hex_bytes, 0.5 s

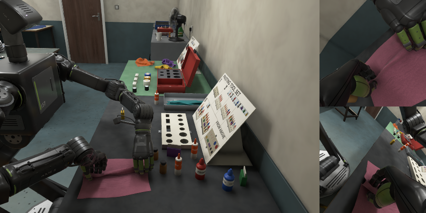R -242 606 642, 1 100 1, -1 -1 100, 23, tips 16 33 123, 21 73 125, 4 68 125, -13 66 122, -28 68 109. L -66 606 680, 3 100 -1, -1 1 100, 0, tips 16 -45 121, 21 -60 124, 4 -60 125, -12 -57 122, -28 -60 109. Base. Camera 620, 1 44 90, 100 -2 0

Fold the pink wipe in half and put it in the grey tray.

7FC7D4809800800800E7280281D8007F47ED8028007E48018007ED8007FF7EE800800800800800800800FE8800800800800800800800800800800800800800800800800800800
